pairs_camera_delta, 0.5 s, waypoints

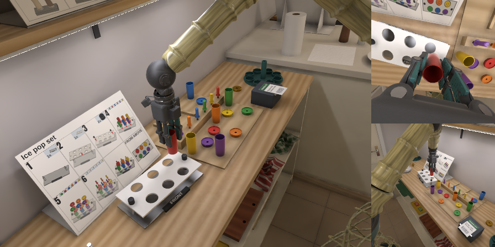R -52 45 962, 9 81 58, 65 -48 59, 35. Base. Camera 1616, -8 -81 -58

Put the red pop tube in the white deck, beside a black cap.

position x=-116 y=+99 z=-66 rotation rx=+0.0 ry=-0.2 rz=+0.3 grip=-10 | base forward=+0 left=+0 turn_left=+0.0
